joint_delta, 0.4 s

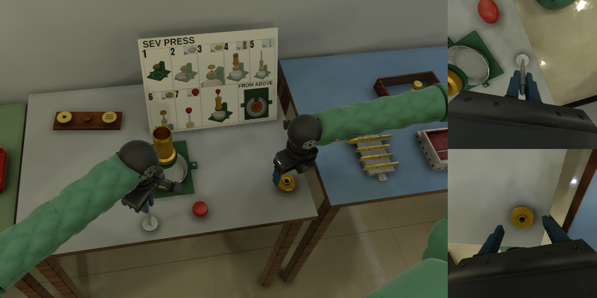R joints 110 63 -113 135 -87 80 -108, 544 -260 60, 0 0 -100, -4 -100 0, 80. L joints 95 48 -88 124 96 -93 -74, 620 149 123, 0 0 -100, -51 86 0, 13. Torso joints 461. Camera 139 275 1085, 46 -33 -82, -51 -86 6

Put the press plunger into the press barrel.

L525498526492538475524487
